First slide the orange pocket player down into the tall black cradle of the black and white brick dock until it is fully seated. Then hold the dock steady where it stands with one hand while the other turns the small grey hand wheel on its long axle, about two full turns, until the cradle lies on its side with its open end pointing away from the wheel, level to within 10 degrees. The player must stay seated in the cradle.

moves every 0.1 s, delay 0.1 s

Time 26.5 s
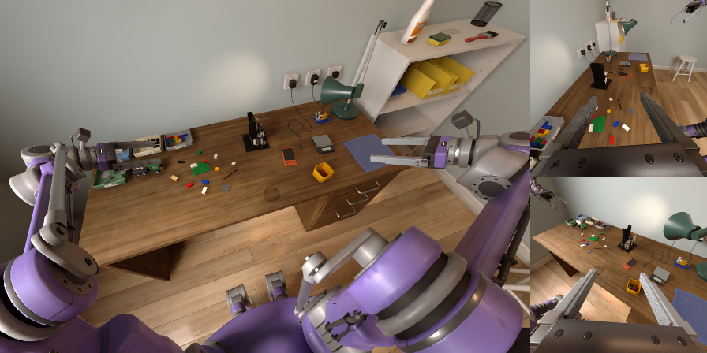C556 R576603343432553551564508577080e533553254 L410619354581538546551494414080e428567253

hold
R496505504498500500500 L505500501504502501500
R489513510495500499500 L512500503509505501500
R481522517492501498500 L521500506516509502500
R475530522490502498500 L527501508521513503500
R472535526489503497500 L531501508524515504500
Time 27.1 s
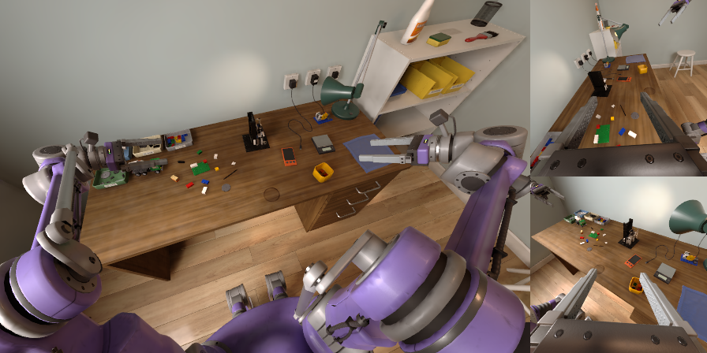C556 R569612350434560546565514575080e534553254 L418619357585531542540515409080e429568255

R471536527489503496500 L532501508526515504500
R472536527490504495500 L532501508526514504500
R472536526491505494500 L532501507525514504500
R473536526492506494500 L531501507525515504500
R474536527494507493500 L531501507525515504500
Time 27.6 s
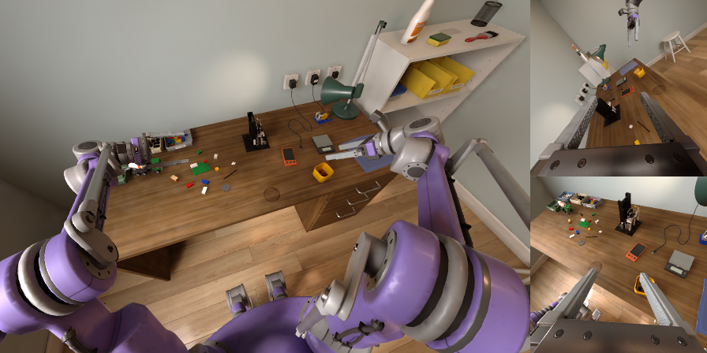C556 R553632364443573538572521566080e537553257 L435620361593520530513559420080e431571261

R475536528495509493500 L531502507525515503500
R475536528497510493500 L532502507525515503500
R475537528499511492500 L531502507526515504500
R476537528502512492500 L531502507526514504500
R477537528505514493500 L531503507525514504500
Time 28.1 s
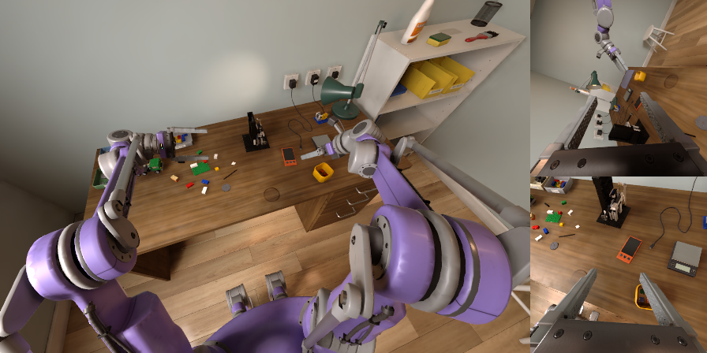C556 R540652379462581544585513550080e538555264 L452621364598517512490589456080e433576269

R479538529507516494500 L531503506525515504500
R481537529511517496500 L530503507525515504500
R484535527515518498500 L530504507525514504500
R488529522516516500500 L527504506523513503500
R492521516514512502500 L523502505519511503500
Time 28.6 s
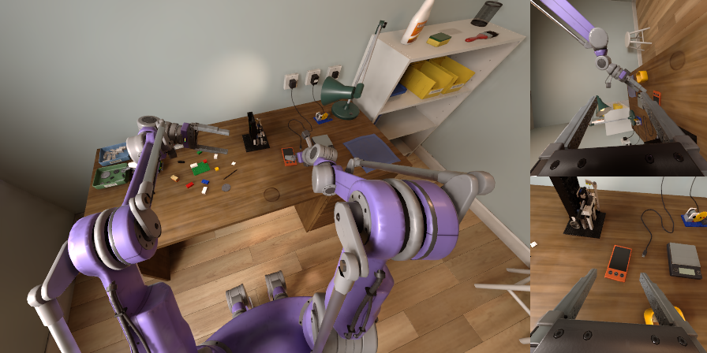C556 R530671394483570569597500523080e537560278 L468623368597523494478597504080e438582276

R496515510509507502500 L516502504514508502500
R498512505 L510501502509505501500
R499508503 L505501501505502501500
L502500501
R500501500 L501500500500500500500
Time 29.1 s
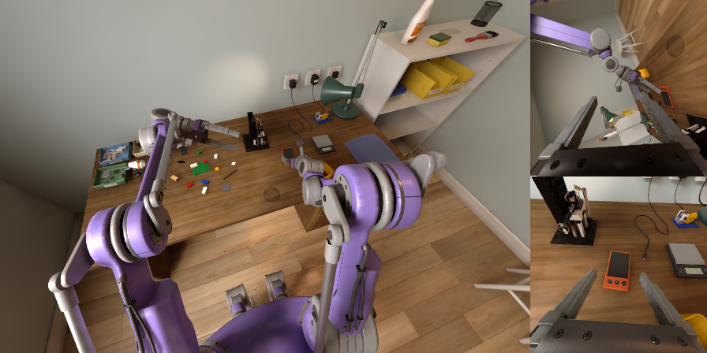C556 R529676397487564575599500517080e536564285 L473624369596527490476595521080e440583278

L500500500
hold
hold
R500502501
R499509507
R498517514501500500500
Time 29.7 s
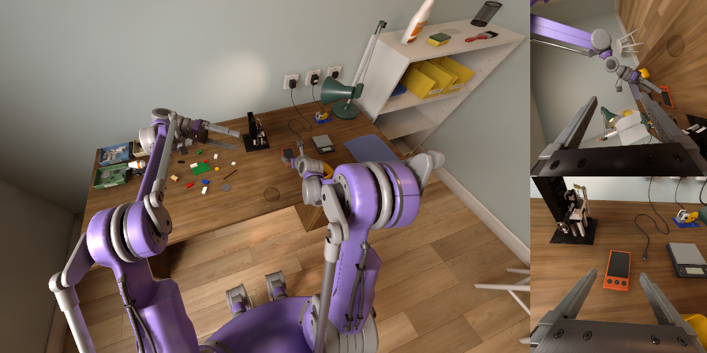C556 R529678398487564575598500517080e536565288 L473623369596526490476595521080e440583278

R498519517
R498518516
R498516514
R498514511
R498510508
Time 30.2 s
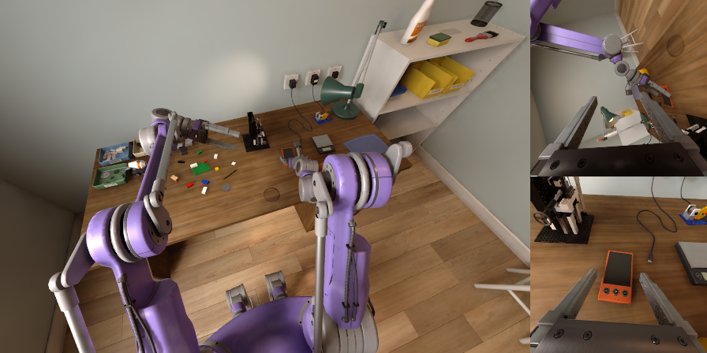C556 R528687406487564576598500517080e535573298 L473624369596526490476595521080e440583278

R499506505
R500503502
hold
R500500500
hold
R500500500500500500460 L500500500500500500460
R500500500500500500460 L500500500500500500460
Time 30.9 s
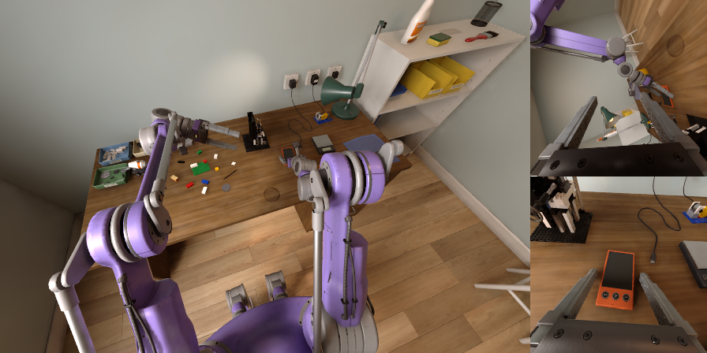C556 R527689407487564576598500517076e535574300 L473624369596526490476595521074e440583278

R500500500500500500460 L500500500500500500460
R500500500500500500460 L500500500500500500469
R500500500500500500490
R500500500500500500490
R500500500500500500490
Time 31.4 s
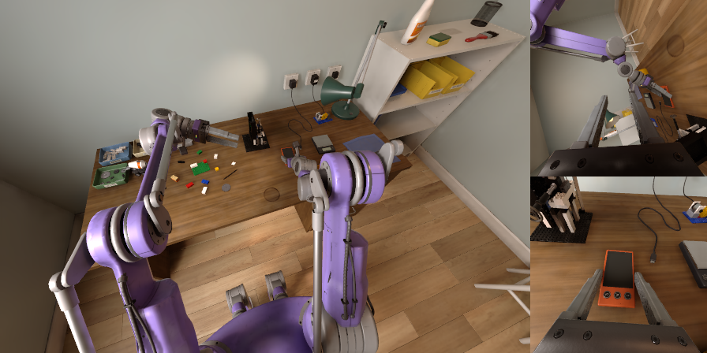C556 R527689407487564576598500517059e535574300 L473624369596526490476595521036e440583278

hold
R500498500
R500487499500500499500 L502500500501501500500
R499475498499498498500 L504501501502501500500
R498472497495490493500 L506501501503501500500
R498474495492483489500 L508501501503502501500
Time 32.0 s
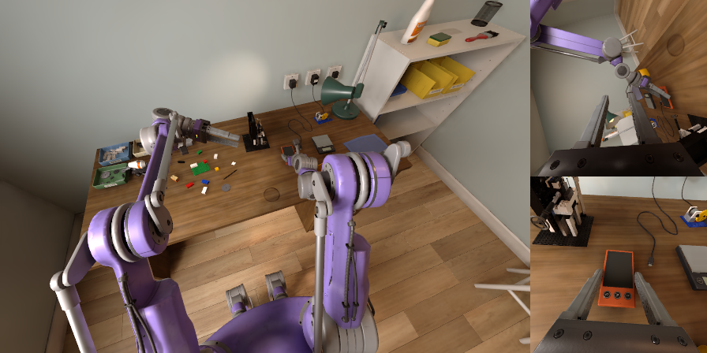C556 R527682407486566574598498520059e536569293 L475624370596527489476594523036e440583278

R498476494491478488500 L509501502503502501500
R498476493492476489500 L509502502504502501500
R496476491493474490500 L509502501504502501500
R496476490494474492500 L509501501504502500500
R496476490496473494500 L508502501504502500500
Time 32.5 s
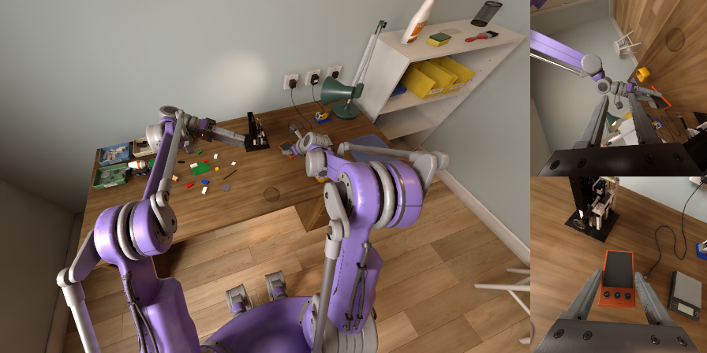C556 R525669403474580554578485560059e538563284 L479625370595529487476592530036e442584279

R495477489497472495500 L508502501503503501500
R495477488499472497500 L509502500503503501500
R495477488500472498500 L509502500504502501500
R495478487502472500500 L508502500504502501500
R495478487503472501500 L508502500504502500500
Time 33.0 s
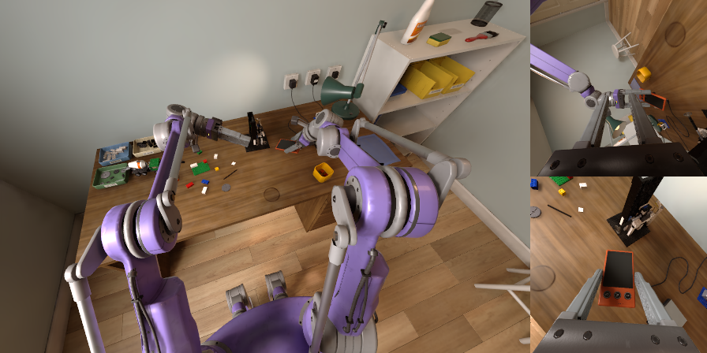C556 R523655396455583532532482593059e539562282 L484626371594531485476589538036e444584280

R495479486504473503500 L508502501504502500500
R495479486505473504500 L508502500504502501500
R494479485507473505500 L507502500504502501500
R494479485508474506500 L507502500504502500500
R494480484509474507500 L507503499503502500500
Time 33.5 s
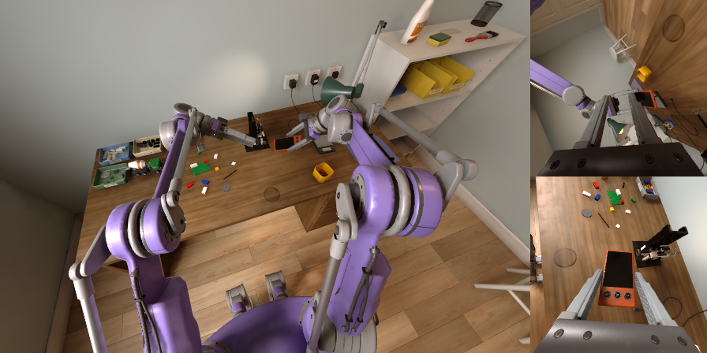C556 R520645389439578515490474596059e541562283 L488627371593533484477586545036e445584280

R495480484510475508500 L507503499503502501500
R495480484511476509500 L507503499504502501500
R495481484511477509500 L507502499504502500500
R495484485510480508500 L506502499503501500500
R496487488508485507500 L505502499502501501500
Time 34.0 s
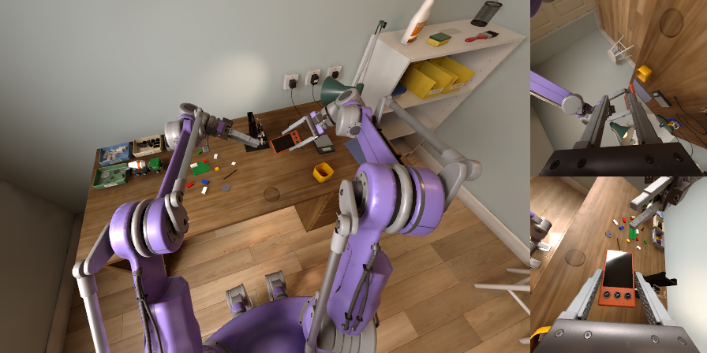C556 R517634380425566498456452576059e543563284 L492628370592535483479583551036e447584280

R497490491505491505500 L503501499
R498492493503495502500 L502501500
R499495495501498501500
R499498498
hold
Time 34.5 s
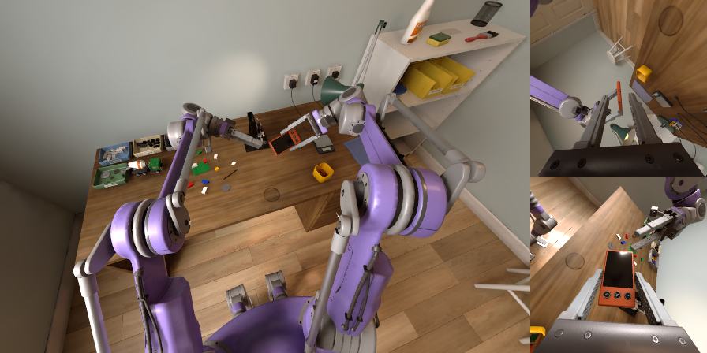C556 R516630376422562493450445567059e543562283 L493629370592536482478582553036e447584280

hold
L510504498500501499500
L519508496
L524509496500500499500
L522509496
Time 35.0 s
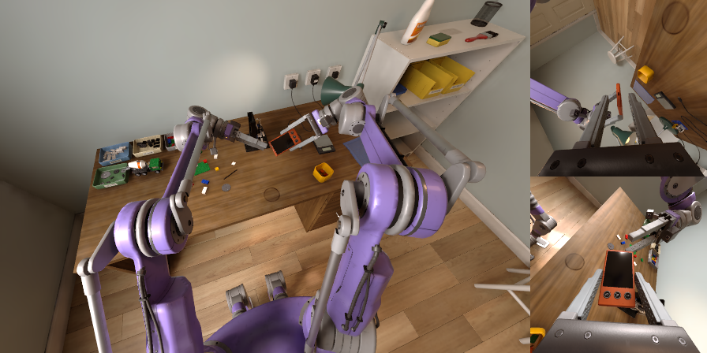C556 R516630376422562493450445567059e543562283 L500631369592535482480583553036e450583280

R500499499 L518507497
L512505498
L507503499
hold
hold
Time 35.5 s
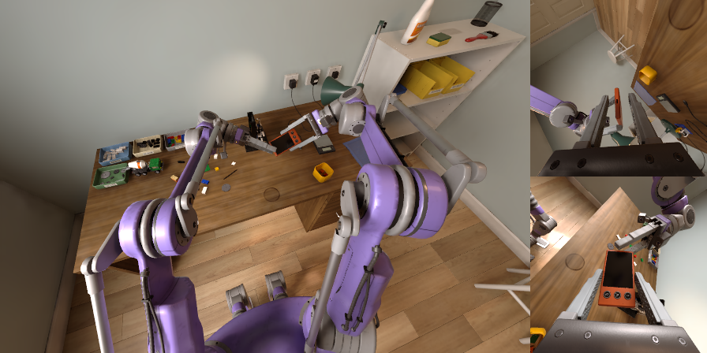C556 R516630376422562493450445567059e543562283 L506634368592534482480583553036e452583280

hold
L499500500500500500464
hold
L500500500
hold
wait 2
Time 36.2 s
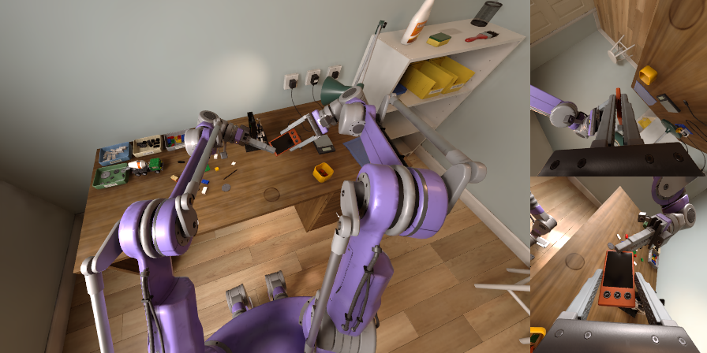C556 R516630376422562494450445567059e543562283 L505634368592534482480583553009e452583280

hold
L500500500500500500500
hold
hold
R500500500500500500521
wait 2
L500500500
hold
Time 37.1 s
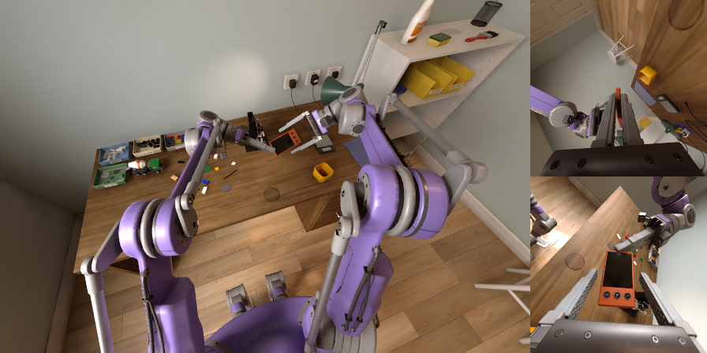C556 R516630376422562494450445567080e543562283 L505634368592534482480583553009e452583280

hold
R502498500
R506495500
R511491501 L499497505499496499500
R515488502500500501500 L497494513498490498500
R515488503499502503500 L495490522496484497500
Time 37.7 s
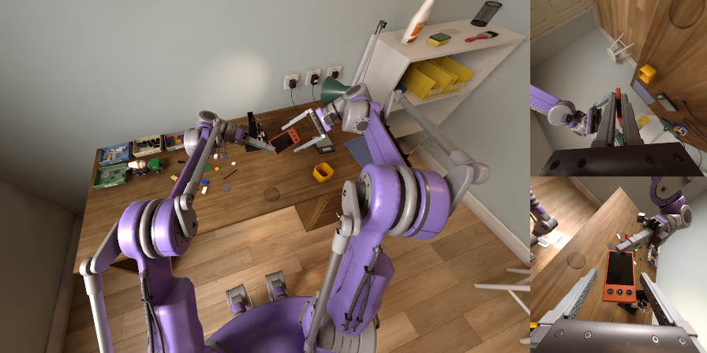C556 R520627377422562494451445567080e544562283 L505633371594533488477584550009e451582279

R511490503498505505500 L494485530494477495500
R508492504498507507500 L492483534493474494500
R506494504498508508500 L490483534492473492500
R504495505497508508500 L491484534491473491500
R502497507497508507500 L491484533491474489500
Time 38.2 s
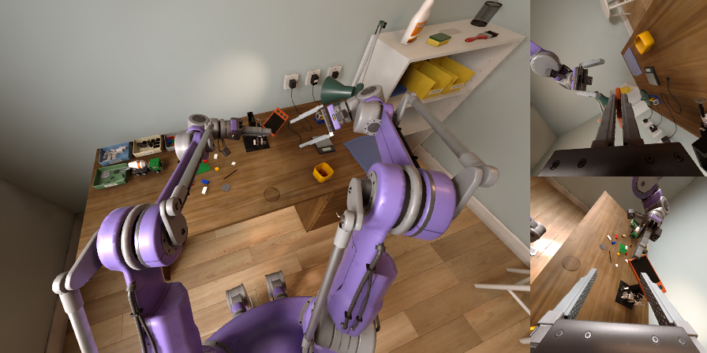C556 R525622379414550502468442575080e546562283 L500624390593522531471593522009e450576273

R501499508498508507500 L491485532491475488500
R500501509498508508500 L490486531490476486500
R498502510497508508500 L491487529489477485500
R496504512497508507500 L491488528489478484500
R494506513498508507500 L491489526489479483500
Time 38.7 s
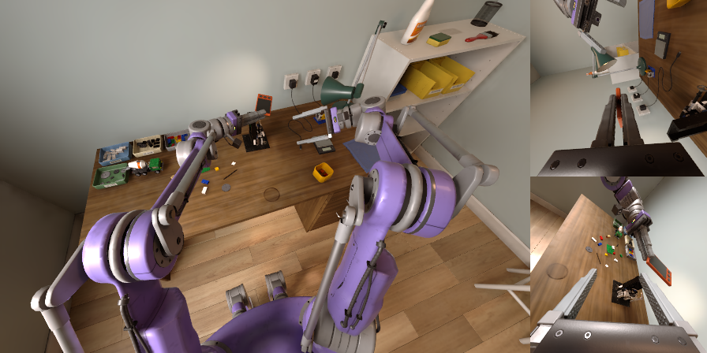C556 R524623384409540512486443581080e547563285 L495617404578510562491599496009e451573270

R492508515498508507500 L490490525489480482500
R491510516498507507500 L491490523489481482500
R490512517498507507500 L491492522489481482500
R489512517498507506500 L492493521489482481500
R489512516498506505500 L491494519489482480500
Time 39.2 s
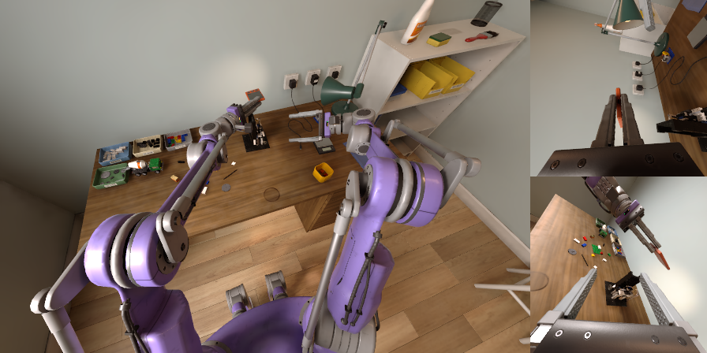C556 R519629393407529523504446584080e547567290 L490613417553503585529593478009e454571268

R489512516499505505500 L492495518488483479500
R489512516499505505500 L492497516488483480500
R489513515498505504500 L493498515489483480500
R490513515498504504500 L493498514489483480500
R489513515499504504500 L493499512488484479500
